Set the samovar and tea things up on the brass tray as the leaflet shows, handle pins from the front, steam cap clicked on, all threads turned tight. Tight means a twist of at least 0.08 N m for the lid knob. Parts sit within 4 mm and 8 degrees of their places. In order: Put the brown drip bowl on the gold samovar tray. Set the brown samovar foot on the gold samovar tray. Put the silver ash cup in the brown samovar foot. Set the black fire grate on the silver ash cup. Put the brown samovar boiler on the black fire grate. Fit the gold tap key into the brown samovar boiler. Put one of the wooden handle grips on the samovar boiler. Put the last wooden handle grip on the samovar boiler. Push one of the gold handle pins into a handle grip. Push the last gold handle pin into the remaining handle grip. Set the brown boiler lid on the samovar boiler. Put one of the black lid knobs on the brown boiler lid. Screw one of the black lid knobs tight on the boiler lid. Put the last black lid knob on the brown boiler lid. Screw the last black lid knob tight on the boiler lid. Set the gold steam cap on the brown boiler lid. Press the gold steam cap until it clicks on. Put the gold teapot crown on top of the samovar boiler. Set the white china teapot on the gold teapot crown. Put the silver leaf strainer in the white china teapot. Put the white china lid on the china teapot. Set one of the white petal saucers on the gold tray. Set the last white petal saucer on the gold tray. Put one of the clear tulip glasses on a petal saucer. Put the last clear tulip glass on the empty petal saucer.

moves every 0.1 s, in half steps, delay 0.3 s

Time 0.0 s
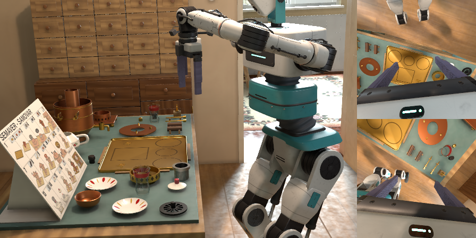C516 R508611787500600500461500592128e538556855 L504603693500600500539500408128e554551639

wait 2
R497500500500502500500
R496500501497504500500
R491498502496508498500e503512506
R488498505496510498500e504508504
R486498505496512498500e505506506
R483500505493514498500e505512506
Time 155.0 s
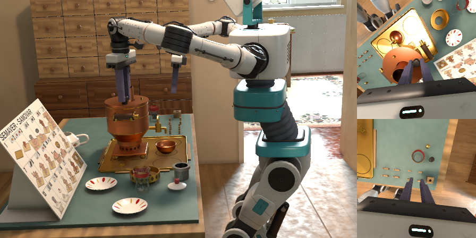C516 R487631807486599500502500600025e554565856 L444609688500600501448500414025e494549632

L500502500499602501500
L500502500500604500500e497506500
L500502500500604500500
L500502500499602501500
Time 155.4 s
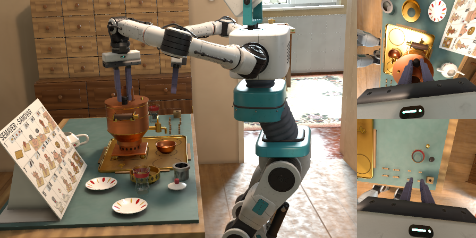C516 R487631807486599500502500600025e554565856 L444609688500600500404500474025e494551632

L500502500500594500500e499506499
L500502500500558500500
L500502500500522500500
hold
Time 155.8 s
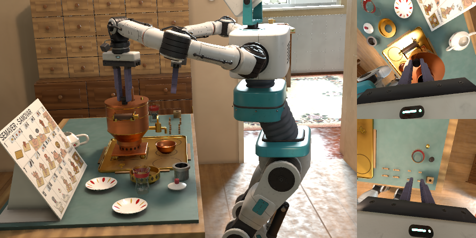C516 R487631807486599500502500600025e554565856 L444609688500600500412500548025e493553632

hold
L500502500500498500510
L500502500500498500506
hold
hold
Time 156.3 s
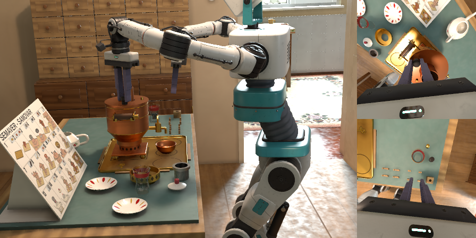C516 R487631807486599500502500600025e554565856 L444609688500600500422500563025e493553632

hold
hold
L500496500
L500476500
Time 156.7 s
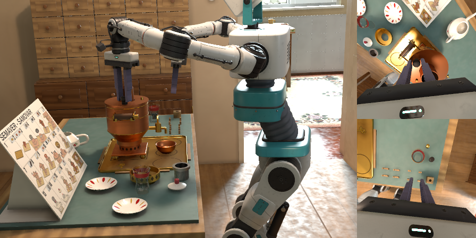C516 R487631807486599500502500600025e554565856 L444609688500600500422500562031e493553632

L500456500
L500450500500500500503
L500456500500494500500
L500474500500460500500
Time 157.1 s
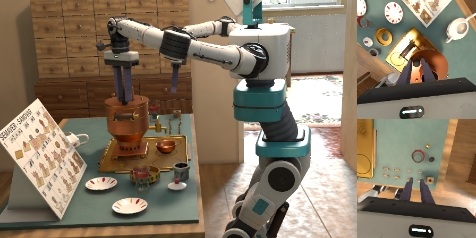C516 R487631807486599500502500600025e554565856 L444607688500600500422500562031e493553632

L500492500500422500500e506488500
L500500500500404500503e506486500
L500500500500400500500
L500500500500400500500
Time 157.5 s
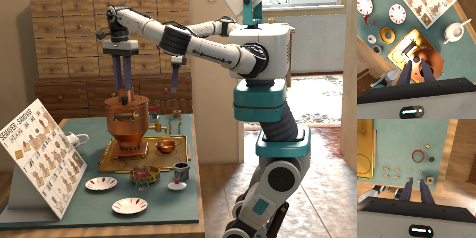C516 R487631807486599500502500600025e554565856 L444599688500600500415500552031e493550634

L500502500500400500500e504488502
L500500500500400500500
L500498500500400500500
L500500500500400500500e504490502
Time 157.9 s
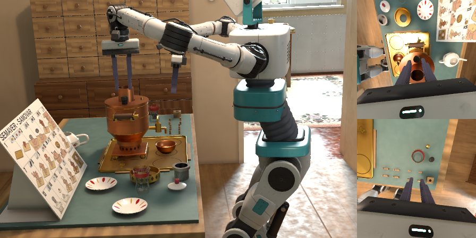C516 R487631807486599500502500600025e554564856 L444598688500600500402500481034e494548634

L500500500501400499500
L500500500501400499500e507488502
L500502500500400500500
L500500500500400500500
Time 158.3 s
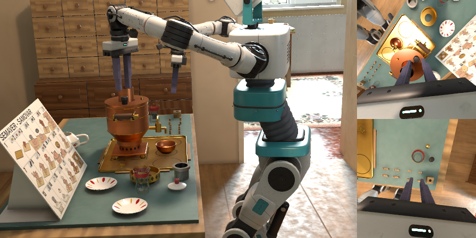C516 R487631807486599500502500600025e554564856 L444599688500600500441499419034e495545634

L500500500500400500500e504488502
L500500500500400500500
L500502500500408500500
L500522500500442500500e503498497
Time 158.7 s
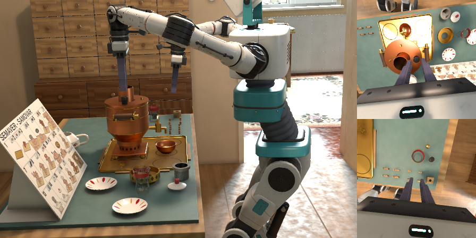C516 R487631807486599500502500600025e554565856 L445599688500600500512500401034e496543634

L500542500500478500500e500508494
L500548500e498516491
L500542500e496516493
L500526500e499508496
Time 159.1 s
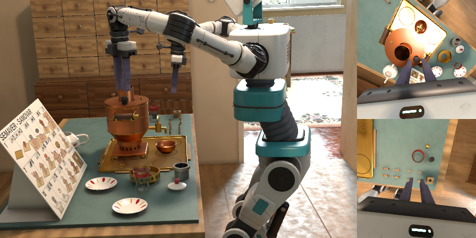C516 R487631807486599500502500600025e554564856 L444600688500600500568500426034e497541635

hold
hold
L500498500501500501483
hold
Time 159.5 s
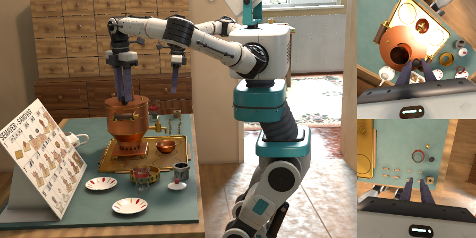C516 R487631807486599500502500600025e554565856 L444609688500600500569500428034e496544634

hold
hold
hold
hold
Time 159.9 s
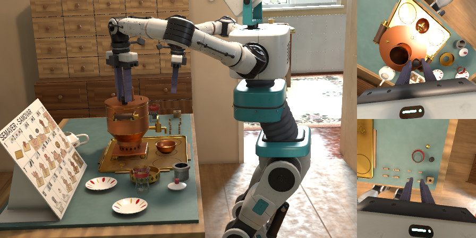C516 R487631807486599500502500600025e554565856 L445609688499600500569501428034e496544633

hold
L500504500
L499508501500508500500
L499508501499540499500
L500510500499574499500
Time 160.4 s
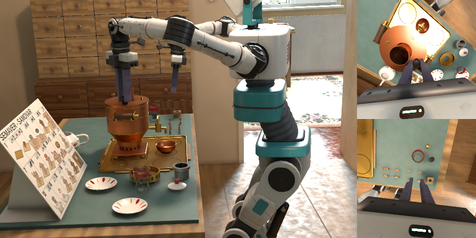C516 R487631807486599500502500600025e554565856 L445609688499600500569501428025e496544633

L500510500500590500500e496512496
L500508500500594500500e497508497
L500508500499594499500e496510498
L500508500499594499500e496512498
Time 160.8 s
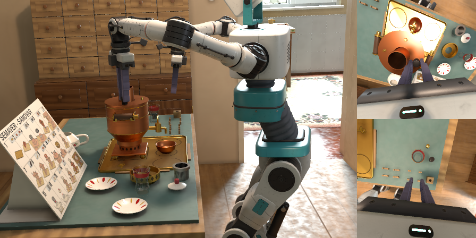C516 R487631807486599500502500600025e554565856 L444609688499600500538500408025e496546633

L500508500500594500500e496512498
L500508500500594500500e496512498
L500508500500594500500e496512498
L500508500499594501500e496512498
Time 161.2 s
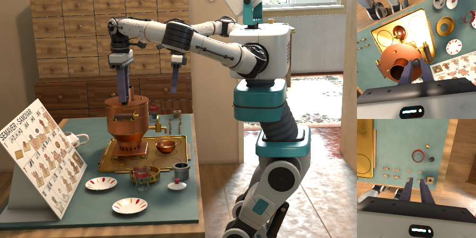C516 R487631807486599500502500600025e554565856 L444609688500600500470500405025e495547632

L500508500499594501500e496512498
L500508500500588500500e496510498
L500508500499556499500
L500508500500522500500
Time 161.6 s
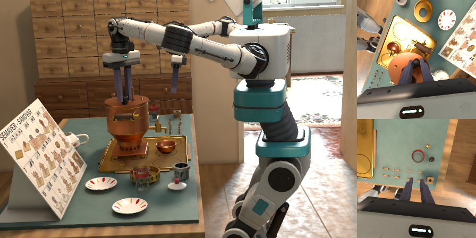C516 R487631807486599500502500600025e554565856 L444609688499600500416500446025e494549632

L500508500500506500500
hold
L500508500499502499510
L500508500499502499506
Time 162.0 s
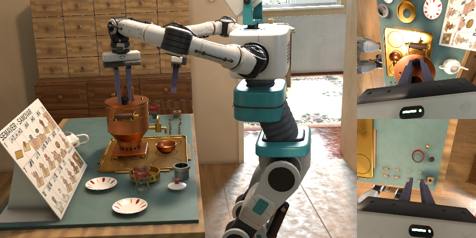C516 R487631807486599500502500600025e554565856 L444609688500600501403500476025e494550632

hold
L500506500500500500500
hold
hold
R498502504500500500519 L500498500
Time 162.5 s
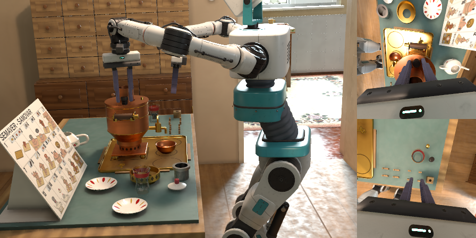C516 R487631807486599500502500600025e554565856 L444610688500600500403500477035e494551632

R490514522500500497500 L500488500
R483528544 L500474500
R474540558500500497500 L499466499
R463546563500500497500 L495464494
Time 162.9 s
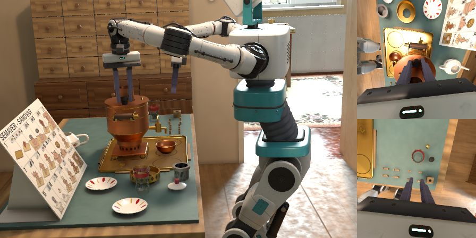C516 R487631807486599500502500600025e554565856 L444610688500600500403500477031e494551632

R453550558500498492500 L483466481
R446550548499498487500 L471470464
R440552529501500486500 L461482444501500501500
R438554512501500489500 L456494427e505504488
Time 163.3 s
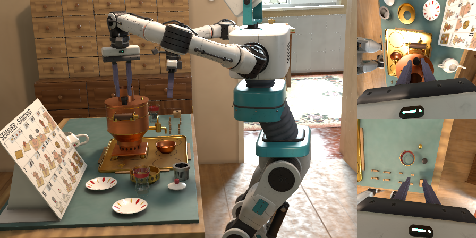C516 R481639818488599500502500600044e554569857 L444603687500600500403500477031e494549633

R444548497502498493500 L452502414e503506489
R455536492 L452504414497500500500e502506496
R475520493 L462510421e499508496
R492506497 L474512438e500508494
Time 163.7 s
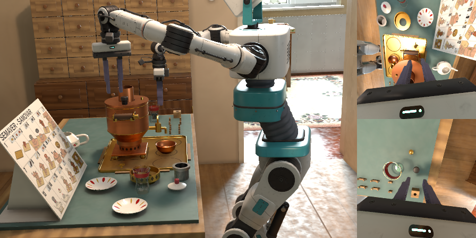C516 R469651826499600499501501600044e541574849 L436599676499600501403500477031e495549631

L486508464
L495502488499498501500
hold
hold
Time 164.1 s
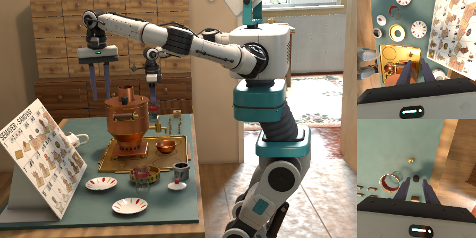C516 R463656825500600500500500600044e535576844 L428601660500600500403500477031e495550630

hold
R499516499
R499534499
R500540500
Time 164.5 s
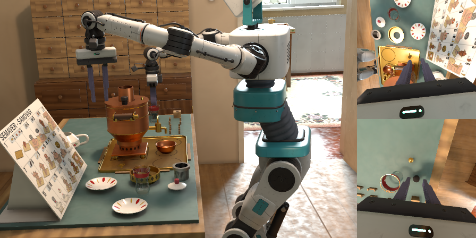C516 R463656824500600500500500600044e535577844 L427601658500600500403500476031e495551630

R499532501
R500520500
hold
hold
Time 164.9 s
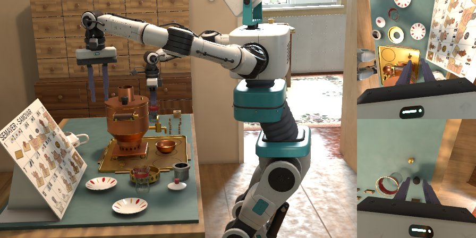C516 R463661824500600500500500600044e535579843 L427601658500600500403500476031e495551630

R500500500500500500473
hold
hold
hold
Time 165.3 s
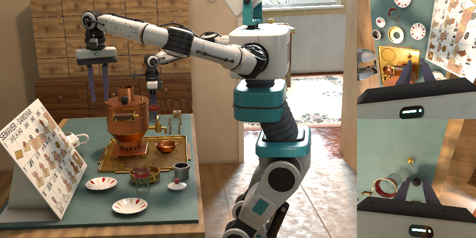C516 R463664824500600500500500600044e534580843 L427601658500600500403500476031e495551630

hold
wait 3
R501472501
R503442503500502500500
R507418505 L500500500
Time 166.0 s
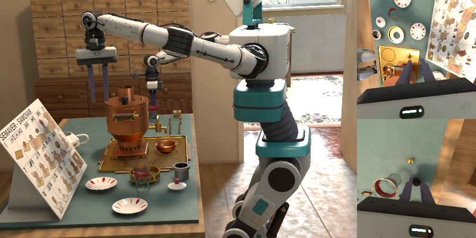C516 R463664824500600500500500600025e534580843 L427601658500600500403500476031e495551630

R514410504
R521408505e522450515
R527408506499502499500
R535410506
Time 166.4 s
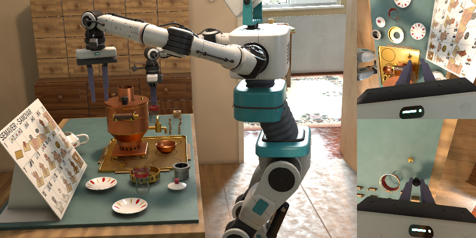C516 R464653825499600500501500600025e536576845 L427601658500600500403500476031e495551630

R542414505
R542414505501502499500
R539412508
R533410510499502499500
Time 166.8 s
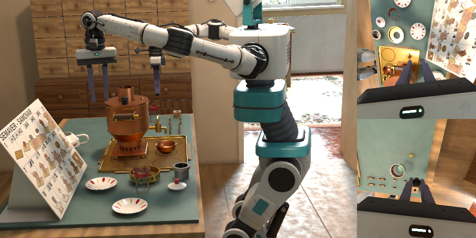C516 R469633826499600500502500600025e542566849 L427601658500600500403500476031e495551630

R528412513499504499500
R521424511
R515440508
R508466503
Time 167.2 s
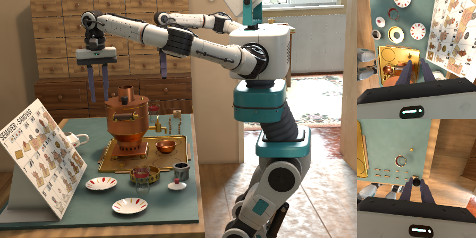C516 R478614828499600500503500600025e549559852 L427601658500600500403500476031e495551630

hold
hold
R499502501500502500500
hold
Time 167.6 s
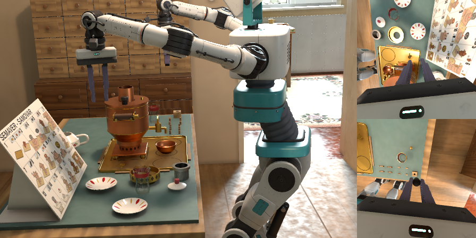C516 R481600830500600500505500600025e550554851 L427601658500600500403500476031e495551630

R500500500
B500500501
B500500506
B500500515
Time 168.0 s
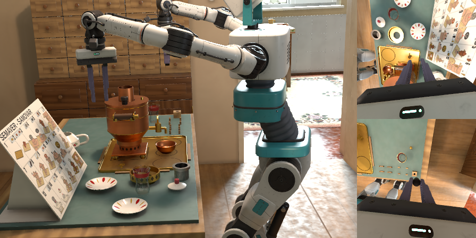C516 R481601830500600500506500600025e550554851 L427601658500600500403500476031e495551630

B500500527
R499500499 L500502497 B500500539
R497500497 L502500496 B500500549
B500500557
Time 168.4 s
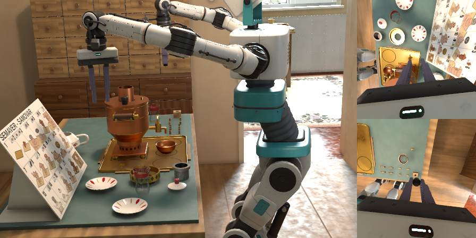C516 R478601827500600500503500600025e548554851 L429601653500600500404500473031e497551628

R500500497500498500500 L501500499 B500500564
B500500570
B500500574
B500500577
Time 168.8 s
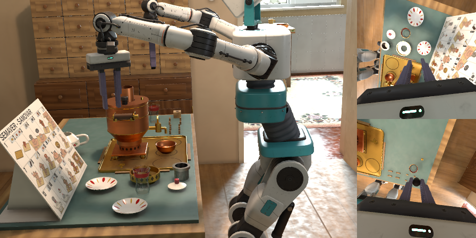C516 R464601809500600500487500599025e530554844 L443601630500600500409500458031e512551617

L501500499 B500500579
B500500578
B500500575
B500500571
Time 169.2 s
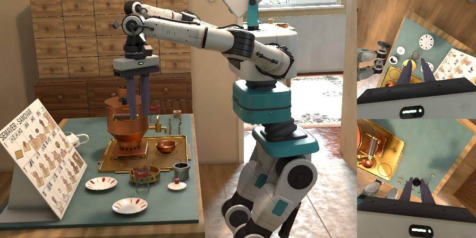C516 R448601779500600500464500593025e505554829 L468601600500600500421500439031e538551603

B500500565
L499500501 B500500558
B500500550
R499500501 B500500540
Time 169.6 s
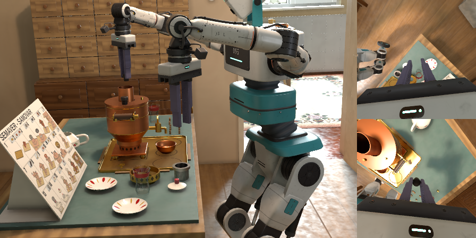C516 R440601747500600500444500583025e484554808 L500601577500600500437500423031e568551596

L499500501 B500500529
R500500503 B500500518
R500500503 L497498503 B500500508
R500500503
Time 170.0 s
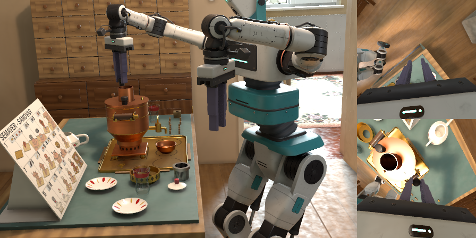C516 R438601727500600500433500574025e472554792 L521601567500600500448500414031e588551595

L497500500
hold
hold
hold
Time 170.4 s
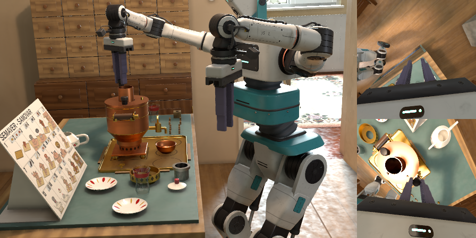C516 R438601724500600500431500573025e470554788 L524601566500600500450500413031e592551595

hold
R515500484500498500500
R531500469
R534492467500498500500
R528486472500496500500
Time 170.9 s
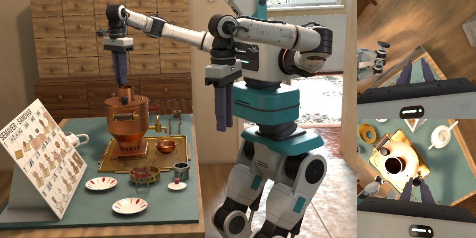C516 R439601724500600500431500573025e470554789 L524601566500600500450500413031e591551595

R515488484
hold
R500498500
R500500500
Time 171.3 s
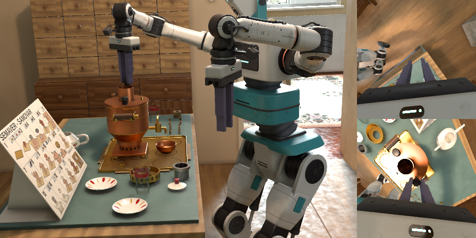C516 R445599717500600500429500571025e470553785 L524601566500600500450500413031e591551595

R500502500
R500512500
R499526501
R499534501
R500534500
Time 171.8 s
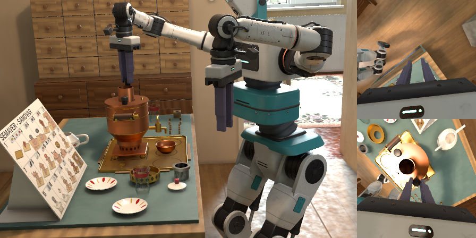C516 R445599717500600500429500571025e470553785 L524601566500600500450500413031e591551595

R500526500
R500518500
hold
R500502500
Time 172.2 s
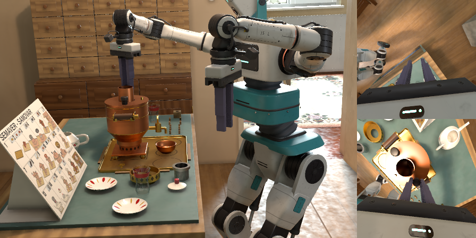C516 R445606717500600500429500571025e469556786 L524601566500600500450500413031e591551595

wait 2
R500506500
R500510500
R500510500
R500506500500508500500
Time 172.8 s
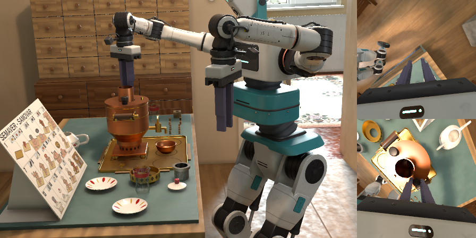C516 R445607717500600500429500571025e469557786 L524601566500600500450500413031e591551595

R500506500500544500500
R500506500500582500500e503490500
R500506500500602500500
R500506500500606500500
